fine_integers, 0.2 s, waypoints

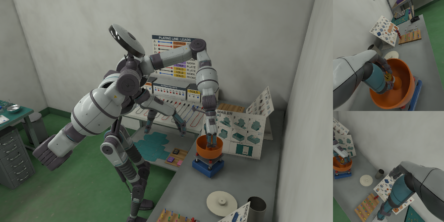R 348 -579 573, 0 0 -100, 100 0 0, 119, tips 21 -14 152, 30 130 154, 6 130 155. L 571 -175 207, 0 1 -100, -24 97 0, 23, tips 21 -37 153, 34 -80 154, 8 -80 154. Base. Camera 460 -1361 1127, -11 86 -51, 99 11 -3
34835,-57917,57345,22186,22215,79,11900,2132,-1359,15191,2994,12962,15359,577,13029,15450,57077,-17479,20710,-3725,31165,83,2269,2145,-3699,15284,3412,-8007,15399,843,-8008,15368,0,0,0

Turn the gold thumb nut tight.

34799,-57924,57392,22185,22211,94,11900,2125,-1353,15192,2996,12954,15362,572,13023,15453,57104,-17733,20809,-1044,31448,1,729,2313,-5802,14681,3250,-7091,15132,856,-7228,15076,2,0,-1
